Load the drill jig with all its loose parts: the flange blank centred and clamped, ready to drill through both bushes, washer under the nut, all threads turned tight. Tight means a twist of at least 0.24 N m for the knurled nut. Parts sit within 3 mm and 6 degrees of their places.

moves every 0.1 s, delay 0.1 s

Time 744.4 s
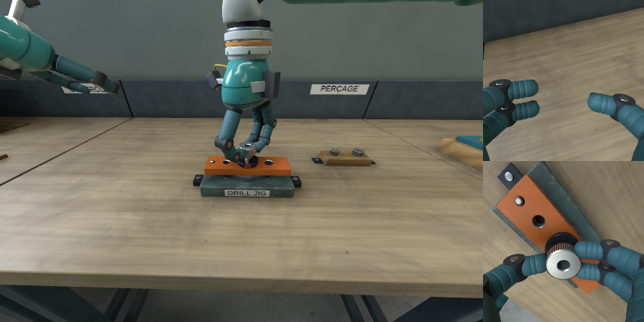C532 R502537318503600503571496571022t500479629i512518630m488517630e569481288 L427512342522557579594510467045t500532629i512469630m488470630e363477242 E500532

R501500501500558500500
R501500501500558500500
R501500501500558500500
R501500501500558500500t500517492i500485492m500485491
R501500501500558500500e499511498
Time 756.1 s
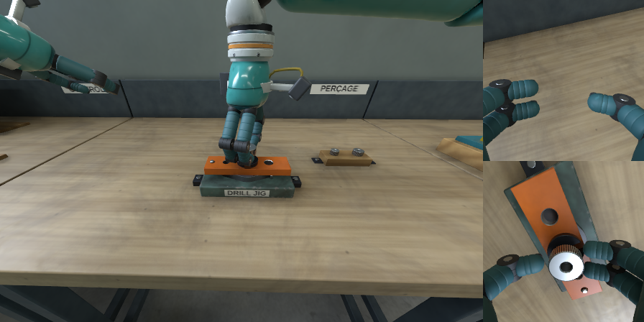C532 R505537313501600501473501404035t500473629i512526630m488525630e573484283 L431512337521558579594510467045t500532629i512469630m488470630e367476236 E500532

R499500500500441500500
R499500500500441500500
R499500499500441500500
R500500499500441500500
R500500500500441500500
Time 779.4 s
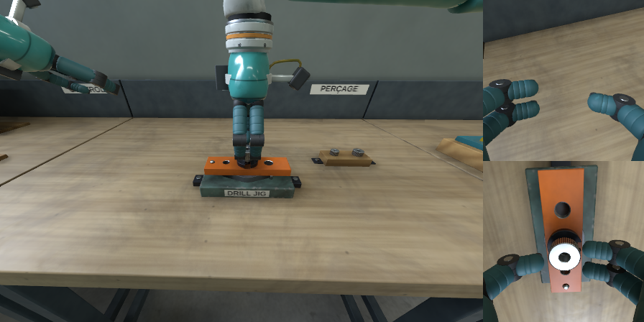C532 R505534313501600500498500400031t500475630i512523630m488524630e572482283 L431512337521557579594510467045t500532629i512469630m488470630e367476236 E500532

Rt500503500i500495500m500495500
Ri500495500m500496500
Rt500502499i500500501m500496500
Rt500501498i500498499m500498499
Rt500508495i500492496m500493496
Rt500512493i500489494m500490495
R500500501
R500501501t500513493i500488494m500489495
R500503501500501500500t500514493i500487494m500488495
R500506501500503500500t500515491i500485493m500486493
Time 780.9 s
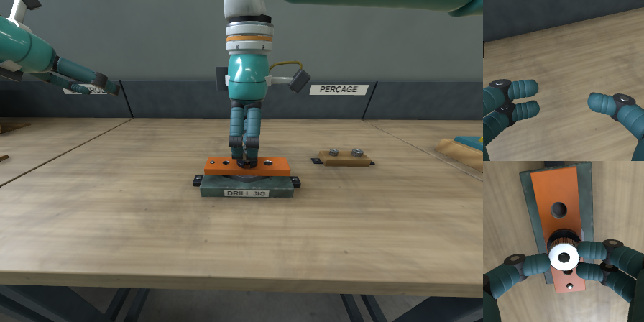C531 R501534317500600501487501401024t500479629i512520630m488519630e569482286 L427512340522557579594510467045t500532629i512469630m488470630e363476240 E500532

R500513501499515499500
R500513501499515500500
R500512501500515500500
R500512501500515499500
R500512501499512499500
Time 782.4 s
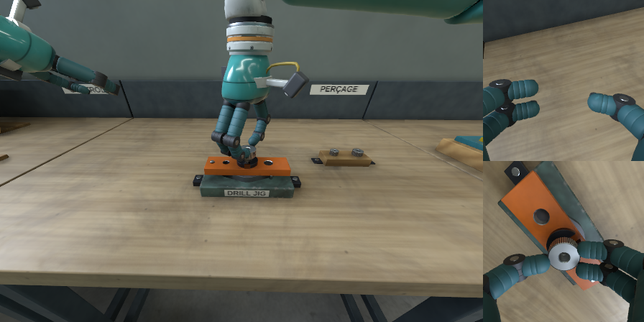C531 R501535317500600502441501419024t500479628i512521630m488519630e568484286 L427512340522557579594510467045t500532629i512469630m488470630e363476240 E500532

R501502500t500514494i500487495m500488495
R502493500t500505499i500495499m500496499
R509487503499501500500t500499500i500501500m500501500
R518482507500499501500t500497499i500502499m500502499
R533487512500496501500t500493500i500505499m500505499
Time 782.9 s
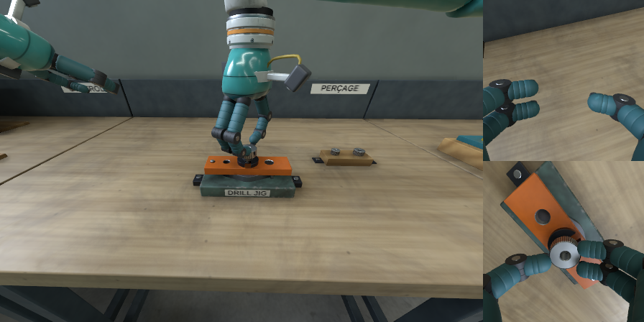C532 R503533318501600501441501420022t500481629i512520631m488519631e570483287 L427512342522557579594510467045t500532629i512469630m488470630e363476241 E500532

R543498516499494500500m500506500
R549503520499492500500t500497501
R551505522500491500500
R552508521500492500500
R552510520500492500500
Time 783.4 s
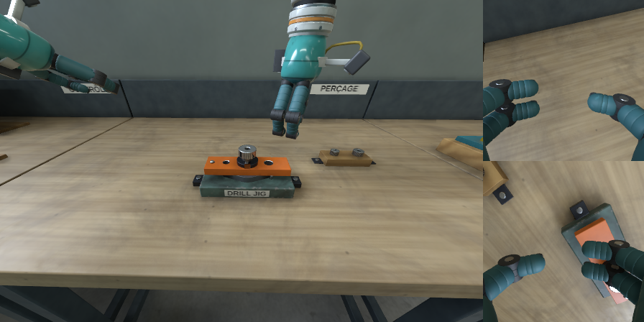C532 R529530323500600501451501413034t500474629i512525630m488525630e589480279 L431512337521557579594510467045t500532629i512469630m488470630e367476236 E500532

R549511519500492500500
R543511518500493500500
R533509514500494500500
R522507508500496499500
R510505504
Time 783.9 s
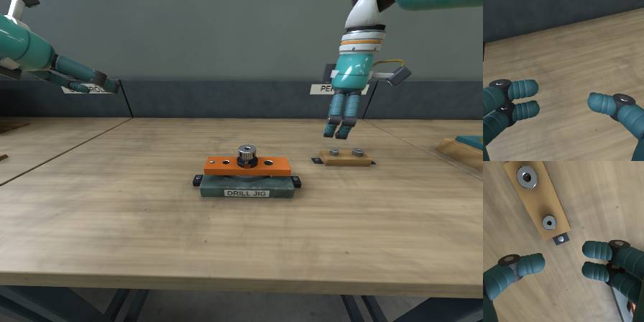C532 R554535332499600500464500407034t500474629i512525630m488525630e600480274 L430512337521557579594510467045t500532629i512469630m488470630e367476236 E500532

hold
R500501500
hold
R500502500t500505500i500496500m500496500
R502509501t500505499i500499500m500498500
R505517501500500501500t500509497i500495498m500495498
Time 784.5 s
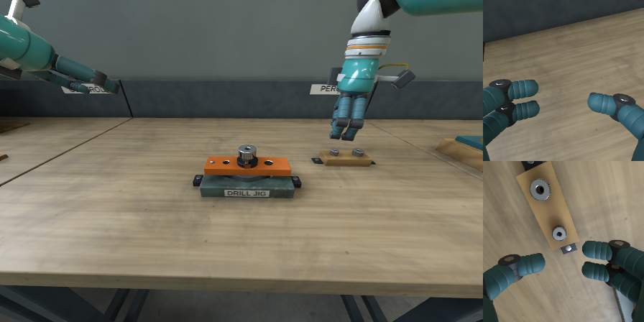C532 R556536333500600500465500406033t500475629i512525630m488525630e601480273 L431512337521557579594510467045t500532629i512469630m488470630e367476236 E500532

R506522501t500500499i500499500m500499500
R506522501t500503499i500495499m500496499
R503519501t500498502i500499501m500499501
R501515500t500501500i500498500m500498500
R500511500t500498501i500501501m500501501
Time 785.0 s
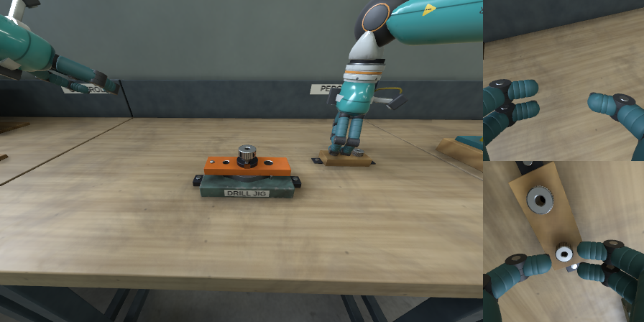C532 R559546334499600500465500406022t500480628i512520630m488520630e601485272 L431512337521557579594510467045t500532629i512469630m488470630e367476236 E500532

R500507500m500500501
R500504500
hold
hold
Rt500504501i500497501m500496501
Rt500505501i500496501
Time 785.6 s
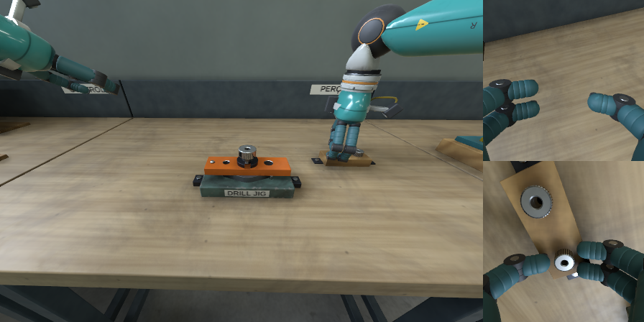C532 R555549337500600500465500406024t500479629i512520630m488520630e597486275 L427512340522557579594510467045t500532629i512469630m488470630e363476239 E500532

Rm500495500
Rt500503500i500495500m500495500
Rt500503500i500495500m500495500
Ri500495500m500495500
Rt500498500i500500501m500495500
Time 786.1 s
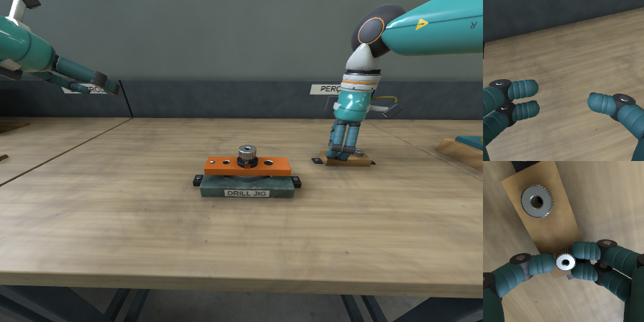C532 R559549334499600501465500406013t500484629i512515630m488514630e601486272 L431512337521558579594510467045t500532629i512469630m488470630e367476236 E500532

Rt500499500m500499500
Rt500502499i500498499m500499499
Rt500506497i500496498m500497498
R501501500t500508496i500494497m500496497
R501495500
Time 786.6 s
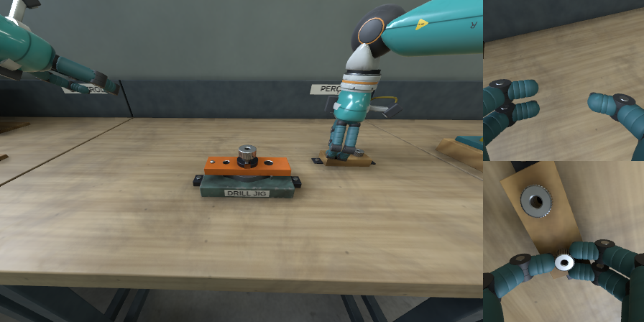C532 R559549334499600500465500406011t500484629i512514630m488511630e601486272 L431512337521557579594510467045t500532629i512469630m488470630e367476236 E500532

R500486500m500494497
R497472499t500506498i500493497
R491462497500499500500
R477462492500496500500
R463467488500494500500t500505498m500495498
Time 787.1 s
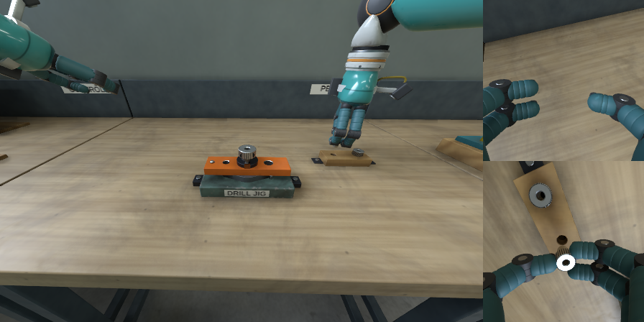C532 R557538333499600501465500406009t500486628i512514631m488511630e602481273 L431512337521557579594510467045t500532629i512469630m488470630e367476236 E500532

R451477484500492500500t500503499i500494498m500496499
R446486482500491500500i500494497
R444493481500491499500
R443496482500492500500
R443500482500492500500
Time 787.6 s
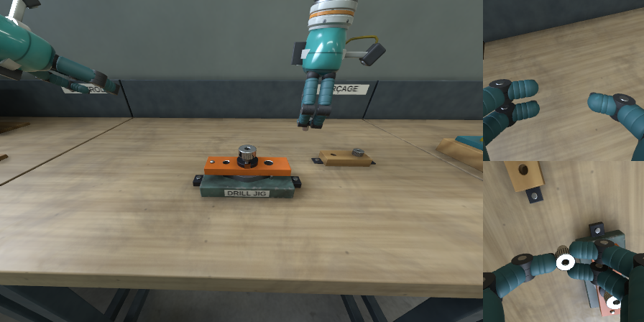C532 R531527325500600501479501402009t500485629i512513631m488511631e590477279 L431512337521558579594510467045t500532629i512469630m488470630e367476236 E500532

R444503481500491500500e460506510
R446504482500491500500
R450505484500493501500
R462504488500494501500
R475504492500496500500
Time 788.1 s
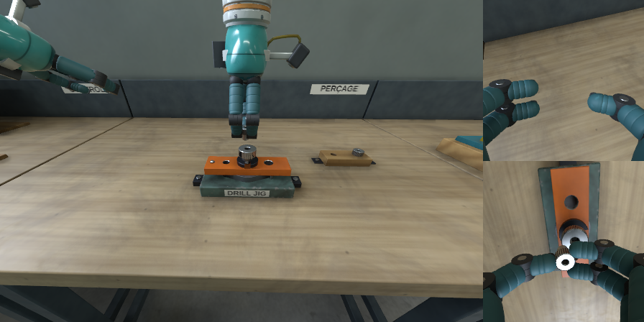C532 R501528316500600501495501400009t500485629i512513631m488511631e569479284 L431512337521557579594510467045t500532629i512469630m488470630e367476236 E500532

R488502496
hold
R500500500
hold
R500501500499500500500
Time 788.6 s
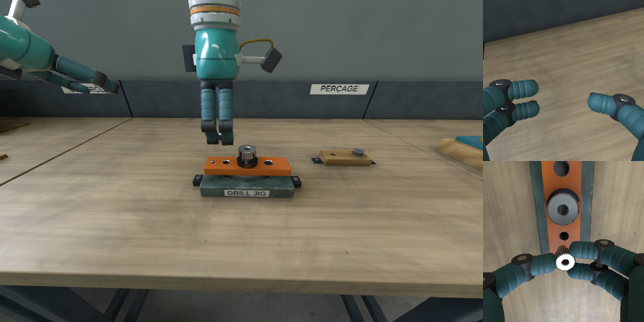C532 R494529313500600502498502400009t500485629i512513631m488511631e563479284 L431512337521557579594510467045t500532629i512469630m488470630e367476236 E500532

R501507500494500500500
R501514501490500500500
R501517502492500500500
R500517501495500500500
R500513500
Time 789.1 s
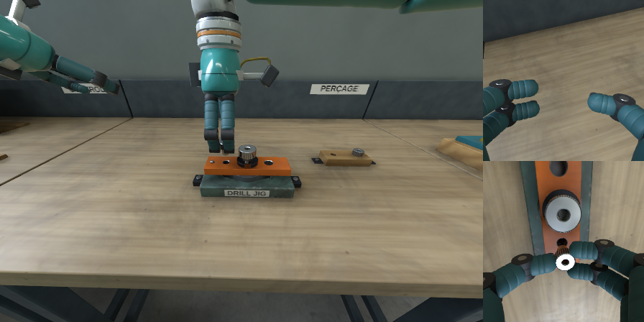C532 R495535314500600490498490401009t500485629i512513631m488511631e561482284 L430512337521558579594510467045t500532629i512469630m488470630e367476236 E500532

R500508500
R500506500
R500506500
R500506500
R500506500t500504499i500493496m500496497
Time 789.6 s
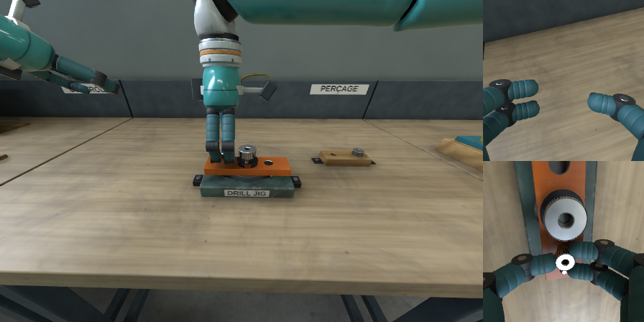C532 R495539313500599489498489401010t500485629i512513631m488511631e560484284 L431512337521557579594510467045t500532629i512469630m488470630e367476236 E500532

R500506500
R500505500
R500503500
Rt500505498i500492495m500495497
Rt500506498
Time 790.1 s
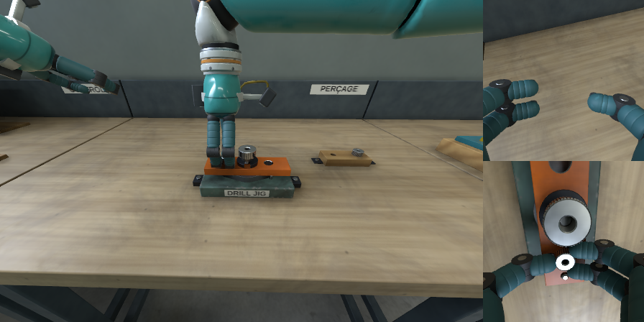C532 R495541314500599489498489401009t500485629i512513631m488511630e560485283 L431512337521557579594510467045t500532629i512469630m488470630e367476236 E500532

hold
R500502500t500504499i500494496m500496498
Rt500501500i500498499m500499499
Rt500499500i500501500m500501500
R500502500t500497500i500502500m500502500
Rt500496501i500503500m500503500
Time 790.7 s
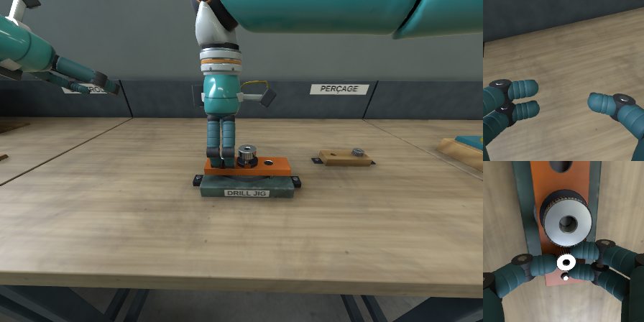C532 R495541314500599489498489401011t500485628i512515631m488512631e560485283 L431512337521558579594510467045t500532629i512469630m488470630e367476236 E500532

Rt500494502i500504500m500504500
Rt500489503i500508500m500511500
Rt500488503i500506500m500509500
Rt500488503m500506500
Rt500490504
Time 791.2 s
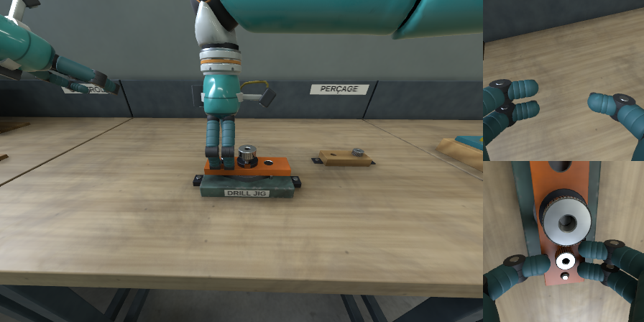C532 R495541314500599489498489401027t500477628i512522631m488522631e560485283 L431512337521557579594510467045t500532629i512469630m488470630e367476236 E500532

Rt500492503
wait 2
Rt500496504
R501501501
R501491501
R503481501t500497504
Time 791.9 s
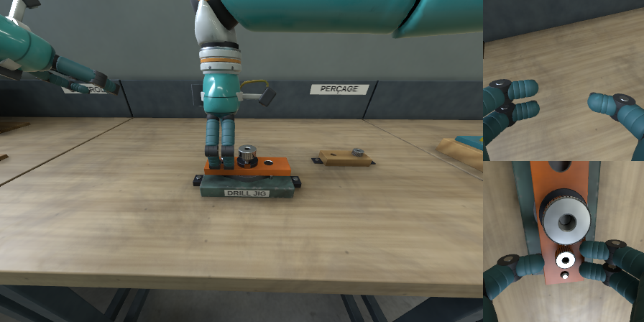C532 R495540314500599489498489401034t500471631i512523631m488522631e560485284 L431512337521558579594510467045t500532629i512469630m488470630e367476236 E500532

R511475503t500503500
R522477506501499500500t500506498
R539485510502499500500
R553492514502500500500t500503498
R560498516502500500500
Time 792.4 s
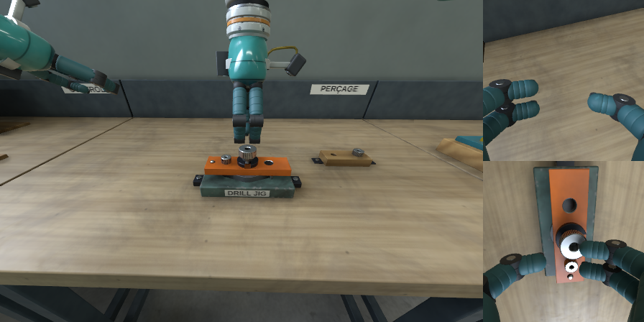C532 R504531322500600492498492400030t500475630i512523631m488522631e565480288 L427512342522557579594510467045t500532629i512469630m488470630e363477241 E500532

R561500516502500500500
R560503516502500500500
R560505516502500500500
R561508516503500500500
R560509516503500500500
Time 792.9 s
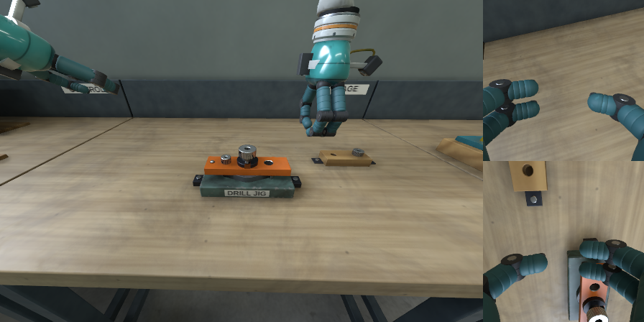C532 R541531326499600496499496400029t500476629i512523631m488522631e593479278 L430512337522557579594510467045t500532629i512469630m488470630e367476236 E500532

R557510516
R553509515502500500500
R541508511502500500500
R527506507502500499500
R513504503
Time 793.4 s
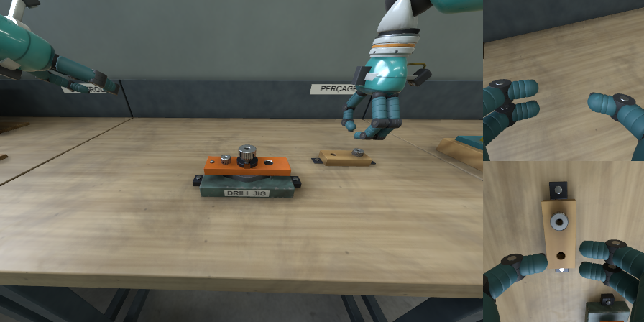C532 R568536333499600499499499400029t500476629i512523631m488522631e607479270 L431512337521557579594510467045t500532629i512469630m488470630e367476236 E500532

R504501501
hold
hold
R502509501
R505517501
R506521501
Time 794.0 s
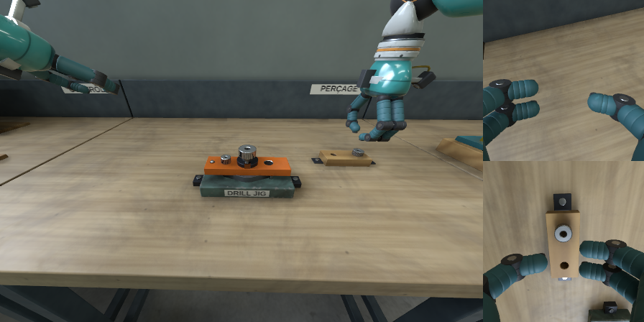C532 R571538333500600500499500400029t500476629i512523631m488522631e608479269 L431512337521557579594510467045t500532629i512469630m488470630e367476236 E500532

R505520501
R503518500
R501515499
R499510500
R499506500
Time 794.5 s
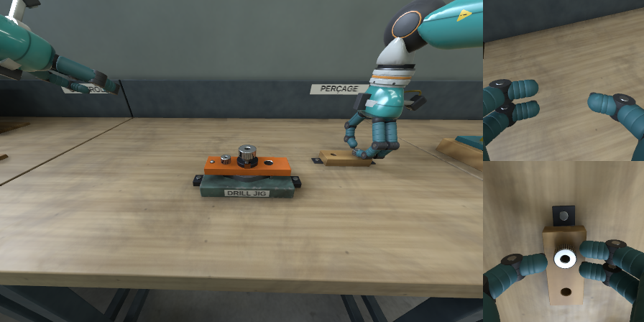C532 R573548333500600500499500400029t500476629i512523631m488522631e608484268 L431512337521557579594510467045t500532629i512469630m488470630e367476236 E500532

R500503500
hold
hold
Rt500504500i500495500m500495500
hold
Rt500504500
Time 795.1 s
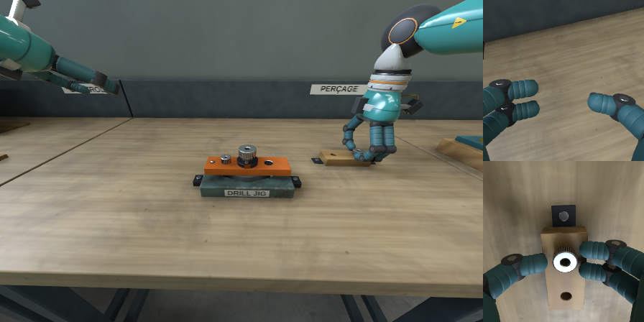C532 R573549334500600500499500400028t500477629i512522630m488522630e608484268 L431512337521558579594510467045t500532629i512469630m488470630e367476236 E500532

Rt500503500i500496500m500496500
Ri500496501m500496501
Rt500503501i500496501m500496501
Rt500503501i500501501m500496501
Rt500499500i500502500m500495500
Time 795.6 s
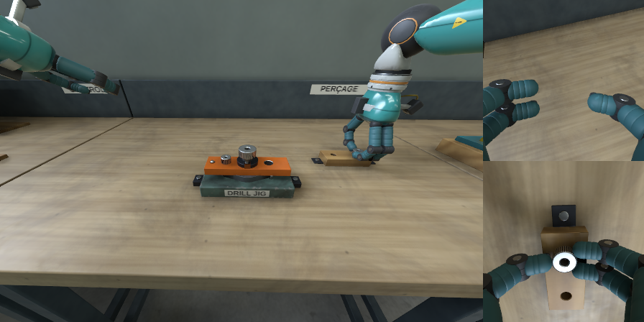C532 R573549333500600500499500400017t500481629i512516630m488515631e608484268 L431512337521557579594510467045t500532629i512469630m488470630e367476236 E500532

Rt500500499i500499499m500499499
Rt500503498i500495498m500497498
Rt500507497i500493498m500496498
Rt500508497i500493498m500495498
R501497501m500494498
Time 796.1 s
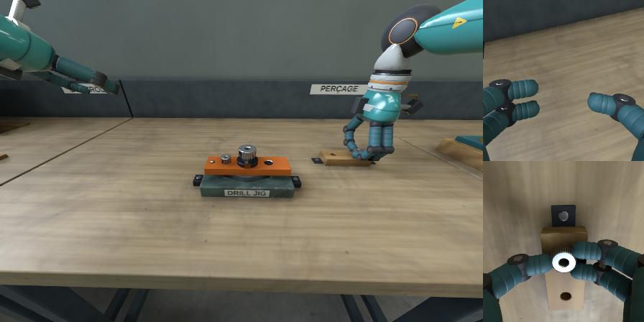C532 R573549333500600500499500400014t500483628i512516630m488513630e608484268 L431512337521557579594510467045t500532629i512469630m488470630e367476236 E500532

R501490501i500493498
R497477499m500494497
R489464496
R475462491
R460467485e491492508
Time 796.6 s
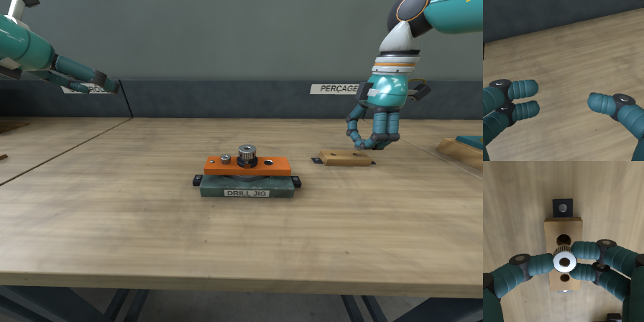C532 R569537332500600500499500400013t500483629i512515631m488512630e608478269 L431512337521557579594510467045t500532629i512469630m488470630e367476236 E500532

R448476481
R443485479
R441491479
R440497478
R441500478500500500500
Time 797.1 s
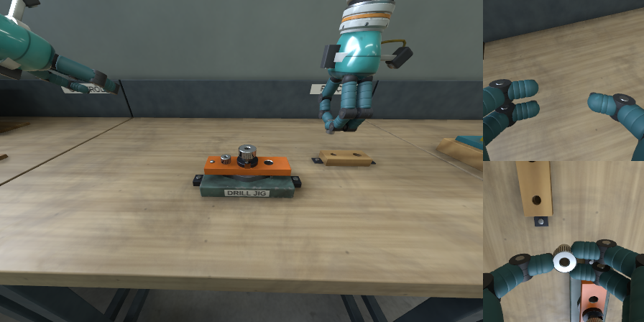C532 R543528323500600501499501400013t500483629i512515631m488512630e599478275 L431512337521557579594510467045t500532629i512469630m488470630e367476236 E500532

R444502479
R453502483
R466502488
R480501493i500493496m500495498
R492501497
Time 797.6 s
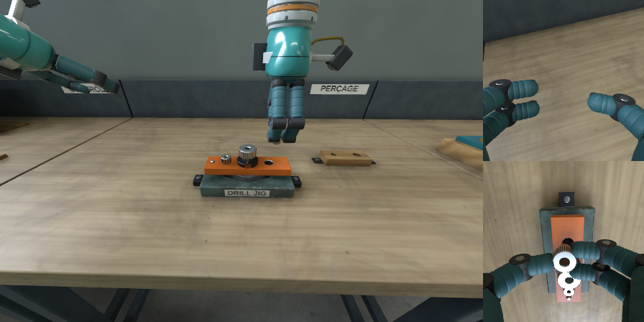C532 R513529318500600501498501400013t500483629i512515631m488512630e579480286 L427512342522557579594510467045t500532629i512469630m488470630e363477241 E500532

hold
hold
hold
R501507501500500498500
R502515501500500497500
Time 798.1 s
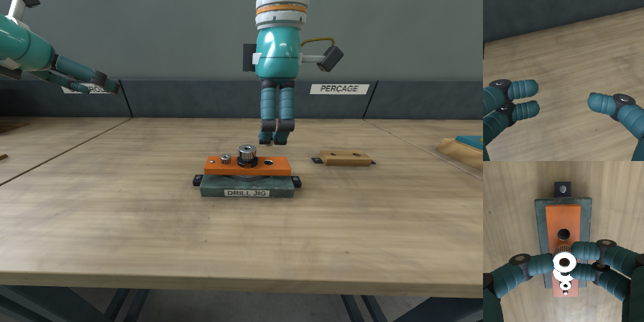C532 R514529313500600501499501400013t500483629i512515630m488512630e581480282 L431512337521557579594510467045t500532629i512469630m488470630e367476236 E500532

R502519500
R501518500500500499500
R501513500
R500508500
R500506500
